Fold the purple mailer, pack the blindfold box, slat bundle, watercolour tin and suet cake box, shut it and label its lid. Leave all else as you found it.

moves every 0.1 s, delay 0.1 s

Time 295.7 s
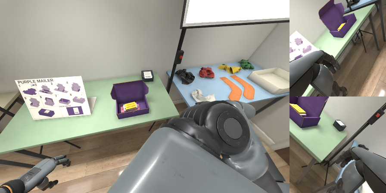C548 R589635333499600503465496594068t517505624i527589625m506589625r487540567e576587226 L407635259500600500481500402048t517486624i527421624m506421625r487460566e442618160 E449548

B514497425
B513497428
B513497430
B513497433
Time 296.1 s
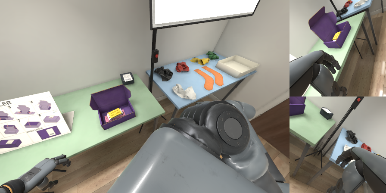C548 R589635333499600503465496594068t517505624i527589625m506589625r487540567e576587226 L407635259500600500481500402048t517486624i526421624m506421625r487460566e442618161 E449548

B511497438
B510497443
R500500500 B509497446
B509497450
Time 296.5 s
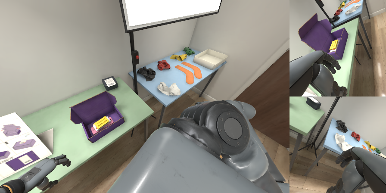C548 R589635333499600503465496594068t517505624i527589625m506589625r487540567e575587226 L407635259500600500481500402048t517485624i527421624m506421625r487460566e442618161 E449548

B508497455
B506497460
L500500499 B505497465
R500500500 B504497470
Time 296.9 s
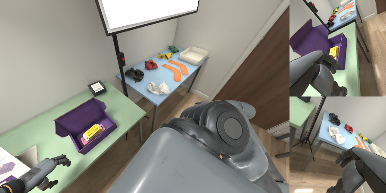C548 R589635333499600503465496594068t517505624i527589625m506589625r487540567e575587225 L407636259500600500481500402048t517485624i526421624m506421625r487460566e441618162 E449548

B504498476
B503498482
B501498487
R499500500 L499500499
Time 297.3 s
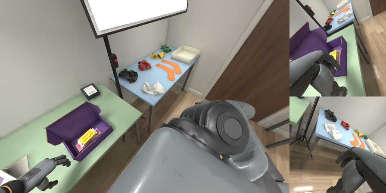C548 R589635333499600503465496594068t517505624i527589625m506589625r487540567e575587225 L407635259500600500481500402048t517485624i526421624m506421625r487460566e440618163 E449548

hold
hold
hold
hold
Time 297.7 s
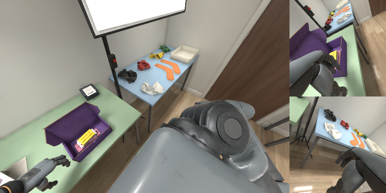C548 R588635333499600504465496594068t517505624i527589625m506589625r487540567e575587225 L406635259500600500481500402048t517485624i526421624m506421625r487460566e440618163 E449548

hold
L501500500
hold
L500500500
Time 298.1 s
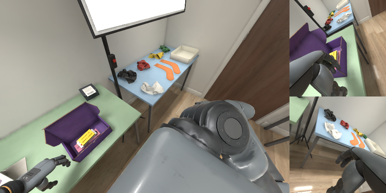C548 R588635333499600503465496594068t517505624i527589625m506589625r487540567e575587225 L407635259500600500481500402048t517486624i526421624m506421625r487460566e440618163 E449548

hold
L500500500 B500500500 E502500
E518501
E547504
E581507
E611509
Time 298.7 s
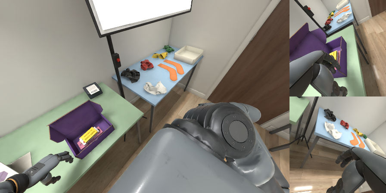C549 R595635327499600504471496596068t517505624i527589625m506589625r487540567e574587220 L409635265500600500474500403048t517485624i527421624m506421625r487460566e435618167 E453548

E627510
E629510
E613509
E583507
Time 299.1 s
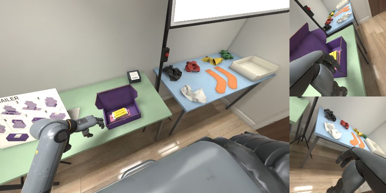C551 R632634261501600503527496596068t517505624i527589625m506589625r487540567e557586182 L442635310500600500426500433048t517486624i527421624m506421625r487460566e411617213 E486551

hold
hold
hold
hold
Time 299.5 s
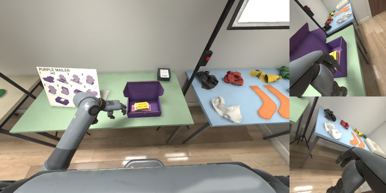C552 R635634232502600503547496588068t517505624i527589625m506589625r487540567e545586171 L460634320500600500413500450048t517485624i526421624m506421625r487460566e409616232 E498552

hold
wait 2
R499500518t500499500i500501500e508500499 L494491509502501494500t500503500i500498501m500497500
R498501537t500498500m500501500e518501498 L487482518505503487500
R497501553500499500500e522521511 L482475525507505482500t500505500i500495500m500495500
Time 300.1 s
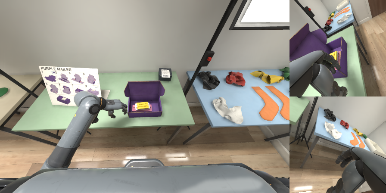C552 R635634234502600503548496588068t517504624i527589625m506589625r487540567e546586171 L460633322503600501413503451049t517486623i527420624m506421625r487460566e409616234 E499552

R496501562t500498500i500502500m500502500e524536523 L480471529507505479500t500502500i500498500m500498500
R497501566500499500500e529537527 L482469532507505480500t500505500i501495500m500494500
R496501566t500498500i500502500m500502500 L486468533506504482500t500502500i500498500m500498500
R492500562500498499500 L494466534504503488500t500506500i501494500m500494500
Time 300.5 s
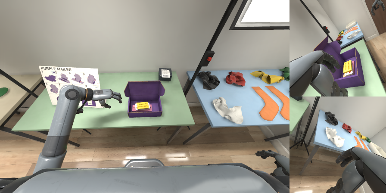C552 R634635263501600503547497588072t516502624i528591625m506591625r487540567e561601181 L452618336535593511415536461059t517491624i527415625m506415625r487460566e411616244 E499552

R487497557500496499500i500502500m500502500e532514521 L501465535502502493500t500502500i500498500m500498500
R476494554500493500500i500501500e533506515 L505465534502501495500t500507500i501494500m500493500
R467491553501490500500t500498500i500502500e528507519 L506467532502501495500t500503500i500498500m500498500
R463489552501489500500i500501500m500501500 L507475529501501496500t500507500i501494500m500493500
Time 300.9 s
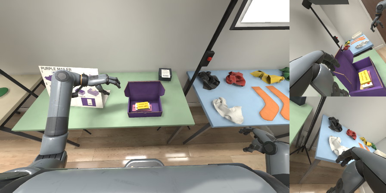C552 R628633284501600502542497591075t516501624i528593625m506593625r487540567e571605188 L453605349545588513419546465067t517495624i527411625m506411625r487460566e410613258 E499552

R462488553500489500500i500502500m500502500 L510485527501500497500t500503500i500498500m500498500
R461488553500489500500i500501500 L516500524501500498500t500507500i501493500m500493500
R461488553501489500500t501499500i500502500 L521512522t500503500i500497500m500497500
R461488552501489500500i500501500m500501500 L524518518t500506500i501494500m500494500
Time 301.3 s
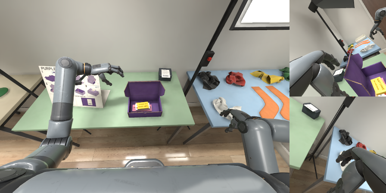C552 R610628310501600503524497597079t516499624i528594625m506595625r487540567e585612206 L459599362550586513421551467082t517502624i528404625m506404625r487460566e414609271 E499552

R460488551501487501500t500498500i500501500m500501500 L525518513
R456486546504480504500i500501500m500501500 L526515507
R453485540508473507500t500498500i500502500m500502500 L524511502
R450484535510468508500i500501500 L515506499
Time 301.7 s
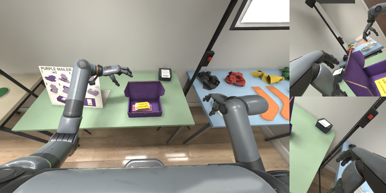C552 R594623329498600505505495600082t517497624i528596625m506596625r487540567e592614222 L469606367550586513421551467090t517507624i528400625m506400625r487460566e418610273 E499552

R448484533511466509500t500499500i500501500m500502500
R448483534511466510500
R448483535511467511500t500499500i500501500m500502500e500500545
R448484535511467511500t500499500i500501500e495499551
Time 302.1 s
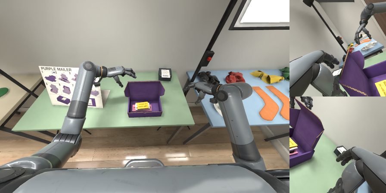C552 R568615347479597515454477586085t517496624i528597625m506598625r487540567e596613243 L472607367550586514421551467091t517507624i528400625m506400625r487460566e420611273 E499552

R448484535511466510500t500498500i500502500e491495556
R449483535511467510500
R450484534511469510500m500501500 L500500500
R455489527509474508500 L500500500
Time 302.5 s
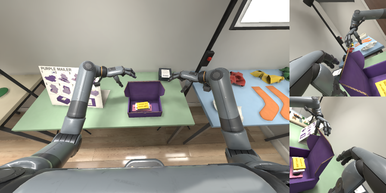C552 R548609360461591514426460554089t517494623i528599625m506599625r487540567e593611262 L472607367549586514421551467091t517507624i528400625m506400625r487460566e420611273 E499552

R462494519507481506500
R468501509504490504500
R474506501
R485505498500500501500
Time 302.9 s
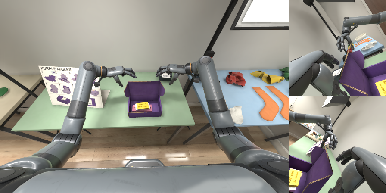C552 R531606369450586510418450527089t517494623i528600625m506600625r487540567e585606278 L472607367550586514421551467091t517507624i528400625m506400625r487460566e420611273 E499552

hold
hold
R500501500
hold
